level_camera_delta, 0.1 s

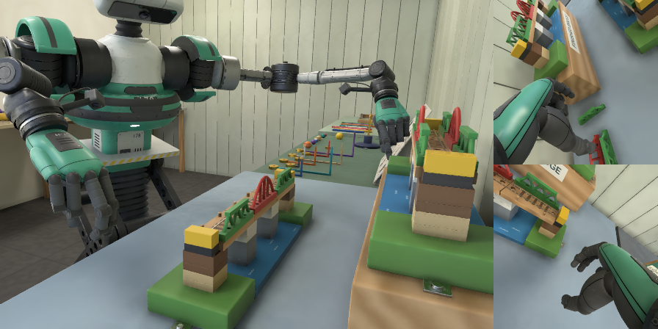R -223 208 481, 1 100 -1, 83 -1 -56, 50, tips 15 14 125, 24 80 125, 6 79 125, -10 40 66, -22 39 60. L 364 175 912, 16 99 -4, 21 0 98, 59, tips 15 3 124, 15 -97 125, 6 -43 74, -10 -40 66, -21 -39 60. Base. Camera 331, 1 23 97, 100 -2 0

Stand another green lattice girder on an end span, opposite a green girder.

R500500500500500500499t500500500i500499500m500500500r500500500l500500500 L528543524500511497499t500501501i500500500m500500500r500500500l500500500 B500500500
